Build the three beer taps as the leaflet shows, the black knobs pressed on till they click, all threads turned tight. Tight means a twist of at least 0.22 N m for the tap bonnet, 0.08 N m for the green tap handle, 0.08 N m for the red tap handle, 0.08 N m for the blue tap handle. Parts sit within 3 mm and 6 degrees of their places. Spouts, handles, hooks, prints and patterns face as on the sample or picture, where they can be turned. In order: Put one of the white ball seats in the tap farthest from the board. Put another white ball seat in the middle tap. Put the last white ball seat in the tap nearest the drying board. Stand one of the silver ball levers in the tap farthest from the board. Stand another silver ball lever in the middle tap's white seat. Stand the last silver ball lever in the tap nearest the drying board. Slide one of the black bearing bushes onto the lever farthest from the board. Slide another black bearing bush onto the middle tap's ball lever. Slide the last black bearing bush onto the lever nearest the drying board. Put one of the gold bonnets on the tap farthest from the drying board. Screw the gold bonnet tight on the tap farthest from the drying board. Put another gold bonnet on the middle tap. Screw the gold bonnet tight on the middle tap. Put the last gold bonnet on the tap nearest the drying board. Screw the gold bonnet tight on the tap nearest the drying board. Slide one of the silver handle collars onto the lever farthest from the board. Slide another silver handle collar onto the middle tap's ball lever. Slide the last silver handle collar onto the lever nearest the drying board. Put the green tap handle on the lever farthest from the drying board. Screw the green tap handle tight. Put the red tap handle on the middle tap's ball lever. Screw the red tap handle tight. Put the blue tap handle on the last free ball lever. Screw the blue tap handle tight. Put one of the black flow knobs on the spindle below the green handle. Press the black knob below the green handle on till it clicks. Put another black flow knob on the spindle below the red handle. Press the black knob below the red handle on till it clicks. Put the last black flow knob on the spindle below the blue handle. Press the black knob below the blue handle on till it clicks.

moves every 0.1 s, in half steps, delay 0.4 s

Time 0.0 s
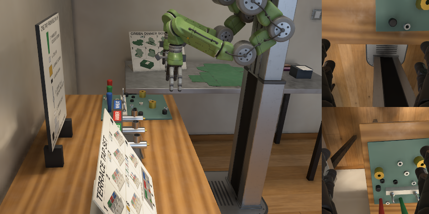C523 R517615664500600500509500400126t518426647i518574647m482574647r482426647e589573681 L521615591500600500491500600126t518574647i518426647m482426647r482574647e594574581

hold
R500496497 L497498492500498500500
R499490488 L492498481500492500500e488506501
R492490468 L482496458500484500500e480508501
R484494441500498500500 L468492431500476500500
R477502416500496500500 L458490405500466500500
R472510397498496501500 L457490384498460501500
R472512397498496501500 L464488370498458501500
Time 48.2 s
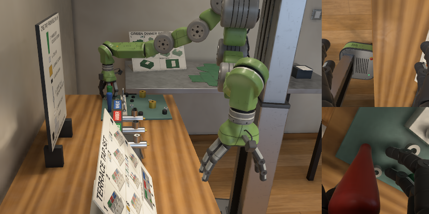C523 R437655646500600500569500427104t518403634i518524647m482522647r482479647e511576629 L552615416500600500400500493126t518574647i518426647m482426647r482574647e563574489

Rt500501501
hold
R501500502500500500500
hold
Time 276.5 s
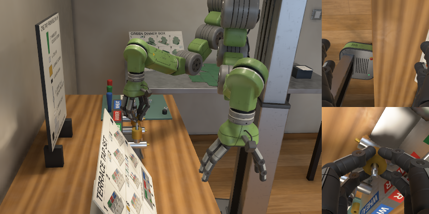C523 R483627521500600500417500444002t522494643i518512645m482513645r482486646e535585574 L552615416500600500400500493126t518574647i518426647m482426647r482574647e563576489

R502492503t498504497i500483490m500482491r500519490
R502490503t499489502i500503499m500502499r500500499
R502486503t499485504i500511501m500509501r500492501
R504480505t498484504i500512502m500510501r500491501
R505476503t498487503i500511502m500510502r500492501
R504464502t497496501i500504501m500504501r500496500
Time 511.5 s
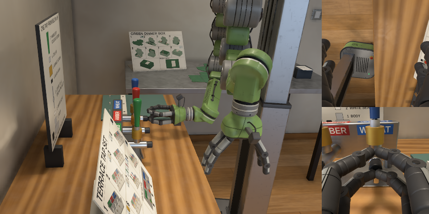C523 R496637550401501489489500599014t518484647i518514647m482508643r482492643e576601623 L552610416500600500400500493126t518574647i518426647m482426647r482574647e563572488

R567482511i500502499m500500499r500500499
R566478509m500497500r500503500
R549480507t500501500m500497500r500503500
R529486505m500498500r500502500
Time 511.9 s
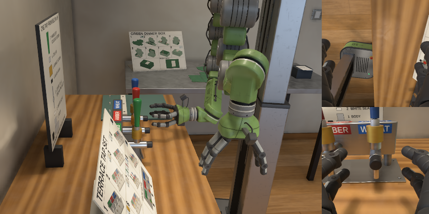C523 R504637551401501489489500599081t518451647i518549647m482553647r482447647e574601626 L551610416500600500400500493126t518574647i518426647m482426647r482574647e563572488

R512492503r500502500
Rm500499500
R501500502m500499500
Rr500501500
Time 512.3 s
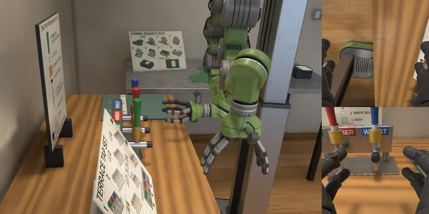C523 R515633553401500489489500599081t518451647i518548647m482550647r482450647e572599629 L552610416500600500400500493126t518574647i518426647m482426647r482574647e563572488

Rm500498500r500501500
Rm500499500
Rm500499500
hold
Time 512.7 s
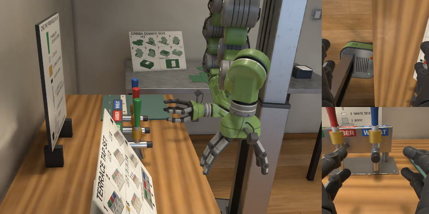C523 R515632552401500489489500599080t518452647i518548647m482549647r482451647e572599629 L552610416500600500400500493126t518574647i518426647m482426647r482574647e563572488

hold
hold
hold
hold
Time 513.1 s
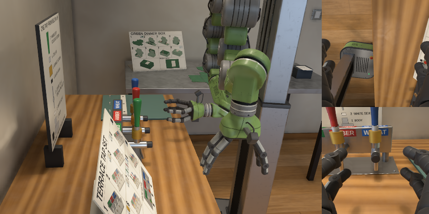C523 R515632552401500489489500599080t518452647i518548647m482548647r482451647e572599629 L552610416500600500400500493126t518574647i518426647m482426647r482574647e563572488

hold
hold
hold
hold
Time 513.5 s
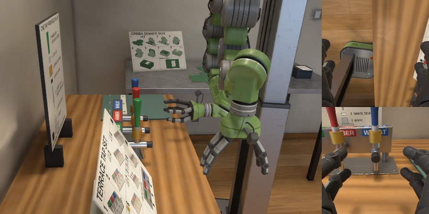C523 R515632552401500489489500599080t518452647i518548647m482548647r482451647e572599629 L552610416500600500400500493126t518574647i518426647m482426647r482574647e563572488

done
